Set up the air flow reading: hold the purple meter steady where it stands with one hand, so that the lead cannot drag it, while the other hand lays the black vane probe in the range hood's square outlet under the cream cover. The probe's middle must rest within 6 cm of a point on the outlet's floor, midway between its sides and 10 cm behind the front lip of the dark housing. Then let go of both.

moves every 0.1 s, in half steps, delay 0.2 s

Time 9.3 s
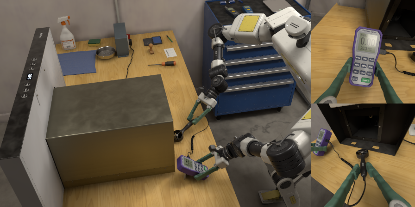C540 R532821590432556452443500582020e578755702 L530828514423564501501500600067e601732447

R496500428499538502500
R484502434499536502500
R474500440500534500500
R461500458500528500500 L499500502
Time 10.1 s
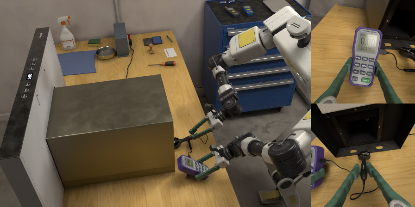C540 R526821566418557489486500599000e574776662 L531828514424564500501500600067e601733447

R500496500
hold
L498500499
L498500499
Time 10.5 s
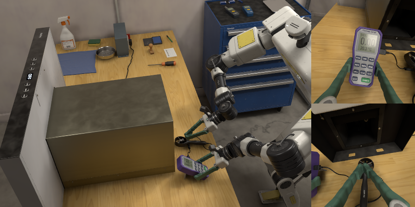C540 R522822566418556489487500599000e574775662 L530828514424564501501500600067e601733447

hold
R503498499500500500540
R512486499500502500540
R528472498500506500540
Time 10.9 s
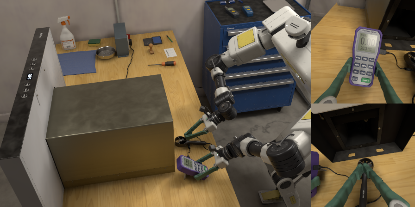C540 R522822566418556489487500599000e574775662 L530828514423564501501500600067e601733447

R555472499500512500540
R578484497500516500536
R585494496502518501500
R583496495502518501500
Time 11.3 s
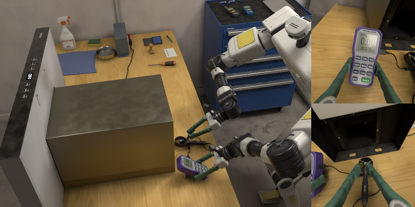C540 R531817566417556494492500600031e573774657 L530828514423564501501500600067e601733447

R569496497500516500500
R553498498500514500500e506504458
R534500499e504502471
R521500499501504498500e504502484 L502500501
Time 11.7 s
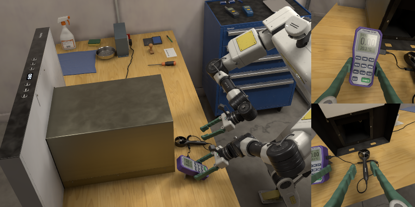C540 R546816565417556503504501600046e573775646 L530828514423564501501500600067e601733447

Re504504493
R502500501500502500500
hold
R500500500
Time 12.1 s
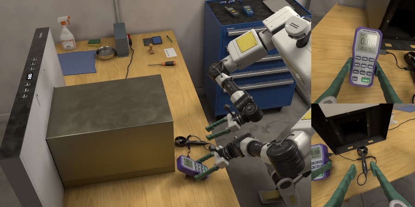C540 R550816565417556506507500600046e573775644 L530828514423564500501500600067e601733447

R498502499
R486514502501500503500
R470530502502500505500
R462542505502502505500
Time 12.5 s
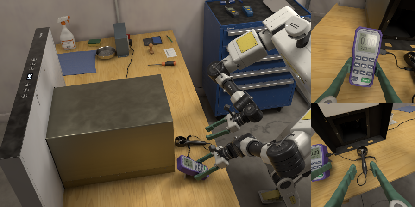C540 R549817565417555506507500600046e573775644 L530828514423564500501500600067e601733447

R464546504500500504500
R476544503
R486540502499500502500
R494534499
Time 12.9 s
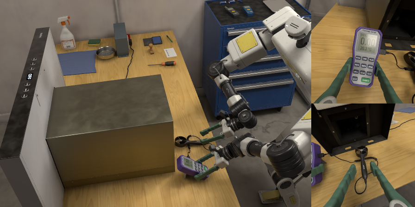C540 R542826566415552507508500600046e573774645 L530828514423564500501500600067e601733447

R498526499
R500514500
hold
hold
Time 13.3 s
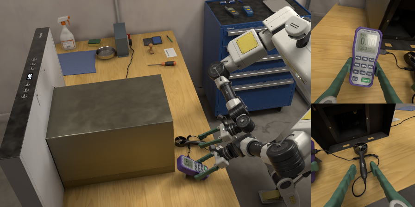C540 R541832566415552507508500600046e574775644 L530828514423564500501500600067e601733447

R500500500500500500460
R500500500500500500460
R500500500500500500460
R500500500500500500462
hold
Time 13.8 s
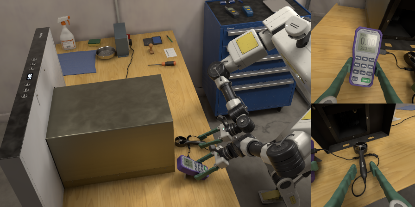C540 R541832566415552507508500600031e574775644 L530828514423564500501500600067e601733447

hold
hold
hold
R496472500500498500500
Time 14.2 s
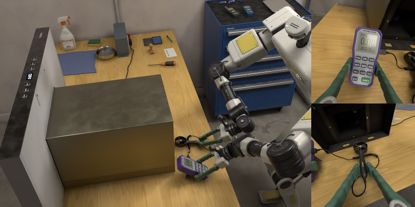C540 R541832566415552507508500600021e574775644 L530828514423564500501500600067e601733447

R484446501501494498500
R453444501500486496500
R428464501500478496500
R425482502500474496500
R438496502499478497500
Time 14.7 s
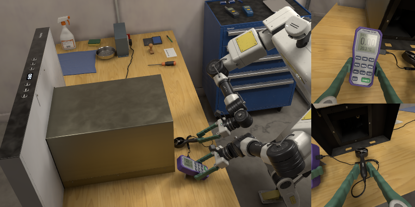C540 R534823566416554501501499600022e572774653 L530828514423564501501500600067e601733447

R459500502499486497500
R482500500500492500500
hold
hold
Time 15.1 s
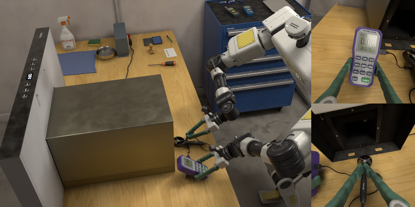C540 R523821566418556491488500599000e574775661 L530828514423564500501500600067e601733447

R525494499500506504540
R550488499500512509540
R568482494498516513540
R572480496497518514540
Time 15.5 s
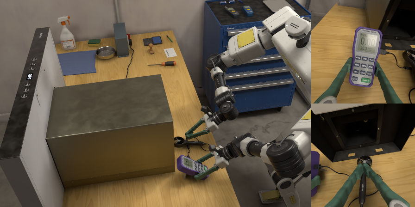C540 R527821566416554492490499599000e571771658 L530828514423564500501500600067e601733447

R564482499498516513530
R549486500500514509500
R531492500502510505500
R516496499501506503500
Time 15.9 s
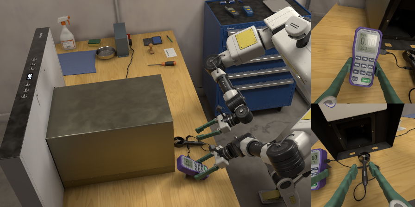C540 R540817565411546500500500600046e569767646 L530828514423564501501500600067e601733447

hold
R503500499
hold
hold
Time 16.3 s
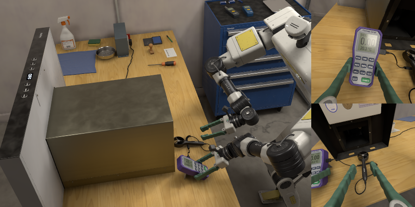C540 R543816565410544504504500600045e569768644 L530828514423564501501500600067e601733447

R484520501
R469538500500502500500
R464548500
R472550497500502500500
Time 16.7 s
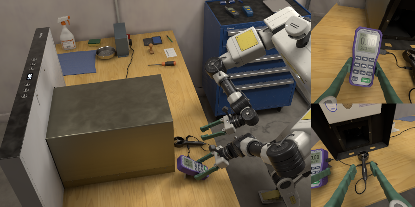C540 R541819565410544504505500600045e570769644 L530828514423564501501500600067e601733447

R481546497
R489540499
R495532502500500500500
R499524502
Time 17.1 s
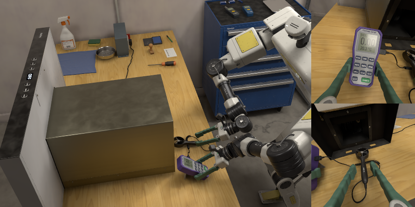C540 R536829565410543506506500600045e571771642 L530828514423564501501500600067e601733447

R500512500
hold
hold
R500500500500500500460
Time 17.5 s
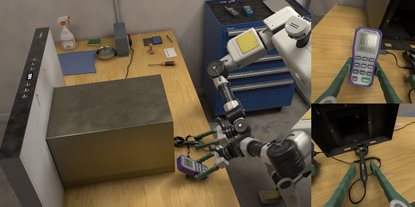C540 R535833565410543506506500600045e572771641 L530828514423564501501500600067e601733447

R500500500500500500460
R500500500500500500460
R500500500500500500460
hold
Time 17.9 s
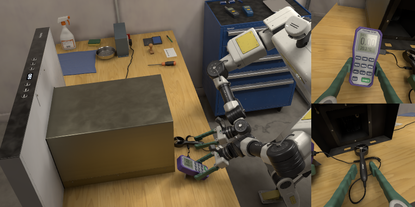C540 R535833565410543506506500600028e572771641 L530828514423564501501500600067e601733447

hold
hold
hold
R496474500
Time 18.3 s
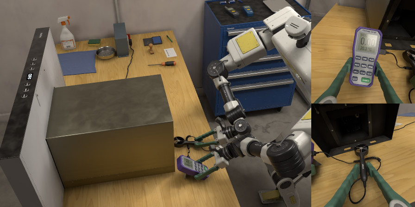C540 R535833565410543506506500600021e572771641 L530828514423564501501500600067e601733447

R487448500499496497500
R460442500500486496500
R436456501500478496500
R432474501500476496500
R443490502500480496500
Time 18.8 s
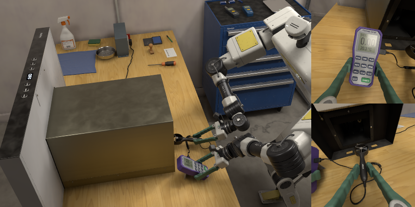C540 R530824565411546500500500600021e569767651 L530828514423564501501500600067e601733447

R463498502499486497500
R480500499
hold
R498500499500498500500
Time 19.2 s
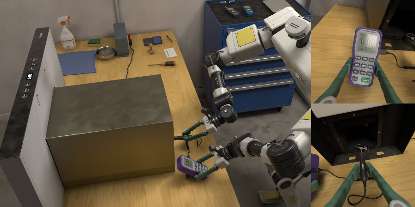C540 R519822565413548489487500599021e568765658 L530828514423564501501500600067e601733447

hold
R499500502500500500500
R496502500
R471506496
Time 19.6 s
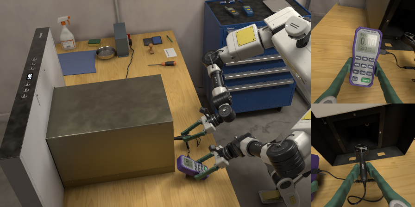C540 R519822565413549488486500599021e568765659 L530828514423564500501500600067e601733447

R442510491e505508496
R420512489
R412510487
R411504486499498502500
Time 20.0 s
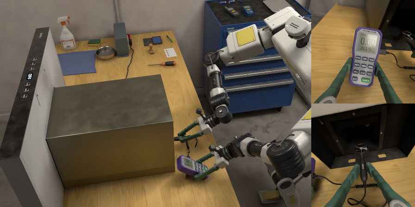C540 R510823564414549489487500599021e569767657 L530828514423564501501500600067e601733447

R417502487
R428502488
R437500491
R448504492
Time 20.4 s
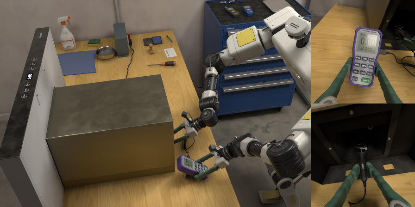C540 R492825562413548488486500599021e568767652 L530828514423564501501500600067e601733447

R456506493
R473512495
R486516497500500500530
R496512500
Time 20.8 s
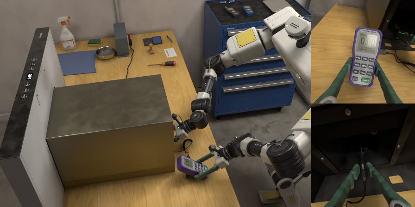C540 R481826560413548488486500599021e568766647 L530828514423564501501500600067e601733447

hold
hold
hold
hold
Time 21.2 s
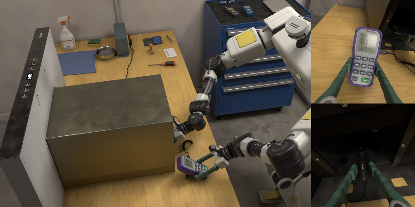C540 R480828560413549488486500599050e569766646 L530828514423564501501500600067e601733447

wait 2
R517490502 L500500500500500500539
R538480506
R554470509
R560466510
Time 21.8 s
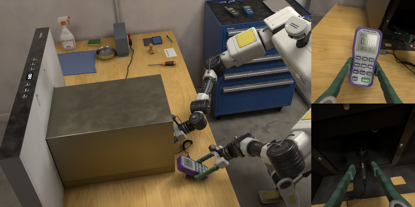C540 R484826560413548488486500599051e568766649 L530828514423564501501500600067e601733447

R564462510
R569462510
R571462511 L504496500
R569462510 L513488500
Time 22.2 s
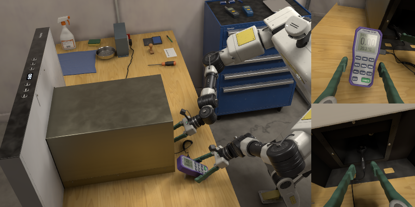C540 R498818562413548487486500599051e568766656 L530828514423564501501500600106e601733447

R563464509 L531472500
R556470508 L549460500e517486480
R546476507 L561450500e516482481
R536480505 L563448500e504474493
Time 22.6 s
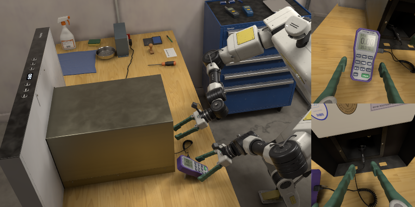C540 R512811565413549487486500599051e569767661 L537823514423564501501500600106e603731444

R523486503 L558452500e493476505
R511494501 L550458499e481478520
L535470498e476482526
L515486497
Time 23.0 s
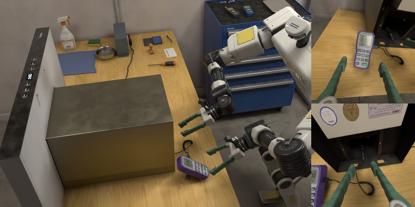C540 R517807565413549488486500599051e569768662 L549812514423564501501499600106e603726443

L502498496
hold
hold
hold
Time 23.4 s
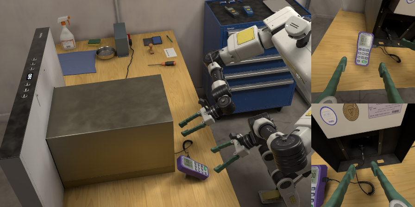C540 R517808565413549488486500599051e569768662 L552811514423564501501500600106e601725445

hold
hold
hold
hold
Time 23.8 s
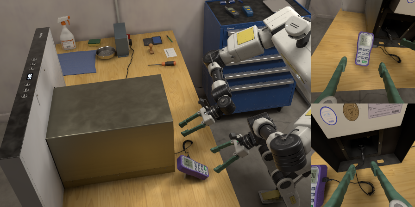C540 R517808565413549488486500599051e569768662 L551811514423564501501500600106e601725446

hold
hold
hold
hold
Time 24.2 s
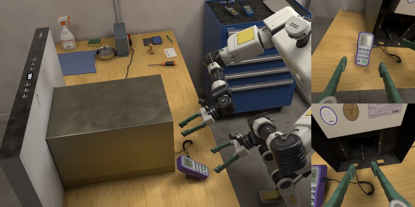C540 R517808565413549488486500599051e569768662 L551811514423564501501500600106e601725446

hold
hold
hold
hold
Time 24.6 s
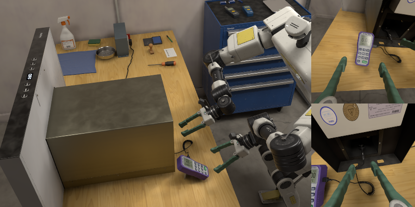C540 R517808565413549488486500599051e569768662 L551811514423564501501500600106e601725446

done
